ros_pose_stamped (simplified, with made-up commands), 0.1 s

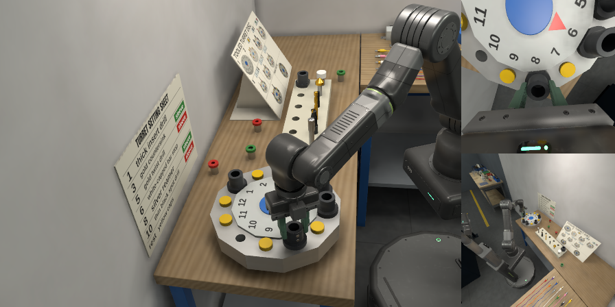R 625 228 119, 0 0 -100, -99 -11 0, 42. Base. Camera 781 919 895, -5 -80 -60, -98 16 -13
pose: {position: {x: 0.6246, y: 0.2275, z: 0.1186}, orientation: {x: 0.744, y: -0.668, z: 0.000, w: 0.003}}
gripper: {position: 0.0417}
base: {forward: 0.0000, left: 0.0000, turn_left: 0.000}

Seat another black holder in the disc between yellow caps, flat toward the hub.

pose: {position: {x: 0.6251, y: 0.2272, z: 0.1126}, orientation: {x: 0.744, y: -0.668, z: 0.000, w: 0.003}}
gripper: {position: 0.0260}
base: {forward: 0.0001, left: 0.0000, turn_left: 0.000}
